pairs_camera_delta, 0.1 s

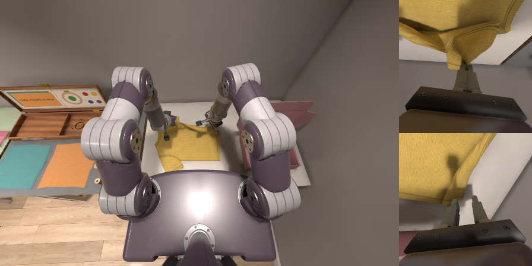R 65 -56 912, -9 17 98, -54 -83 10, 32. L -165 -87 892, 4 -21 98, -99 -13 1, 4. Base. Head 0 62. Camera 1643, 0 -47 -88

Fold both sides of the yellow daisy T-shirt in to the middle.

R: position x=-1 y=-5 z=+6 rotation rx=-5.1 ry=+2.4 rz=+6.6 | L: position x=+1 y=-13 z=+6 rotation rx=-2.6 ry=-0.4 rz=+1.3 grip=-3 | base forward=+0 left=+0 turn_left=+0.0
